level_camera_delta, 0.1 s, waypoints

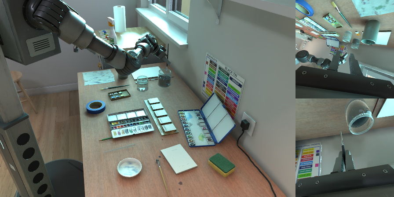R 126 582 1363, 63 73 26, -39 1 92, 6. L -357 564 1505, 79 47 -40, 41 9 91, 26. Base. Camera 786, 0 53 85, 100 0 0

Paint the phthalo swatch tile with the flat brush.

R511513443499509501494 L500500500501499499500 B500500501
